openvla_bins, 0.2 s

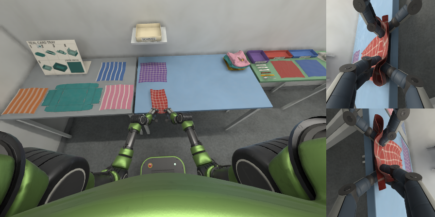R 24 25 954, -54 -44 72, -2 -85 -53, 0, tips 0 -5 144, 12 7 146, -12 8 146. L -56 24 952, 49 -49 72, 1 83 56, 0, tips 0 6 143, 12 -6 145, -12 -8 145. Base. Camera 1634, 0 -48 -88

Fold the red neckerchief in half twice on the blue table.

128 126 124 130 128 128 1 128 128 128 128 128 128 128 128 128 129 126 124 130 128 128 0 128 128 128 128 128 128 128 128 128 128 128 128
